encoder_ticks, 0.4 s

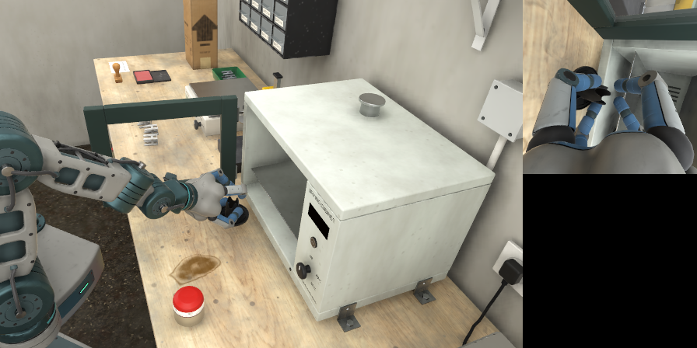R joints 24 -85 4 134 -8 -17 38, 415 386 996, 31 81 -50, 78 8 62, 36, tips 0 -32 157, 23 0 153, 0 23 153, -34 0 157. Torso joints 542. Camera 752 -341 1657, -28 76 -59, 92 39 6
2322,1082,2090,3570,1960,1853,2482,36,0,-32,157,23,0,153,0,23,153,-34,0,157,542

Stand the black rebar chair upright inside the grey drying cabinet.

2337,1075,1943,3523,2000,2047,2532,21,0,-26,155,23,0,153,0,22,153,-23,0,153,542
